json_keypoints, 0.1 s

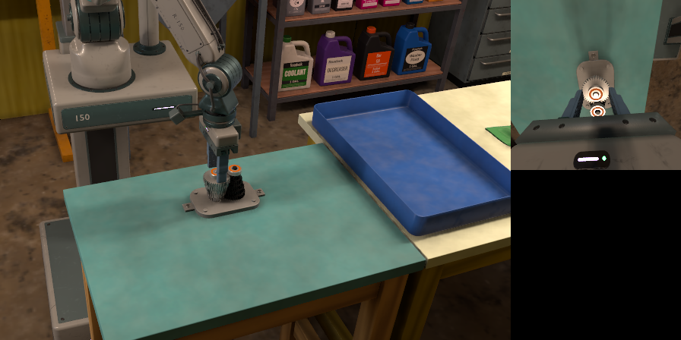R 472 176 892, 0 0 -100, -100 -4 0, 48. Base. Camera 1510 -169 1676, -75 31 -58, 34 94 7
{"arm": {"points": [471.5, 175.7, 1011.9, 505.5, 177.6, 891.9, 438.0, 174.6, 891.8]}, "base": [0.0, 0.0, 0.000]}

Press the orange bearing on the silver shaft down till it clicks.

{"arm": {"points": [471.6, 175.8, 1016.1, 505.5, 177.6, 896.2, 438.1, 174.7, 896.1]}, "base": [-0.2, 0.0, 0.000]}
